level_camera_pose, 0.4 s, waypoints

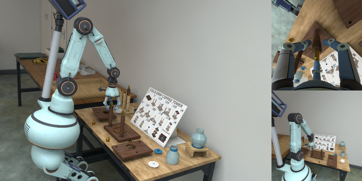R -105 675 1725, 1 100 1, 76 -1 65, 35, tips 0 -25 146, 22 13 146, -22 13 146. Base. Camera 839, 3 30 95, 100 -9 0
R474669681501600501576499565035t500500500i500500500m500500500 B500500500

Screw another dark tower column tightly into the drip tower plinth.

R474669681501600501576499565015t500510500i490494500m510494500
